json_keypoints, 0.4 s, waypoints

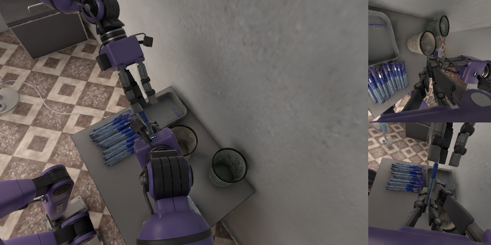R 483 -65 785, 22 64 -74, 98 -17 14, 9. L 503 15 833, -3 -75 -66, 13 -66 74, 2. Camera 372 -296 1347, 33 34 -88, 82 -57 8
{"right": {"points": [456.8, -141.9, 873.1, 468.8, -62.4, 782.9, 497.2, -67.4, 787.0]}, "left": {"points": [506.4, 105.1, 912.3, 504.1, 7.6, 841.5, 501.2, 22.3, 824.9]}}

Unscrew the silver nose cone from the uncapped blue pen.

{"right": {"points": [456.9, -142.7, 873.4, 473.3, -63.8, 783.9, 492.8, -67.2, 786.7]}, "left": {"points": [499.1, 111.7, 907.1, 504.5, 18.4, 831.2, 487.4, 25.6, 823.6]}}
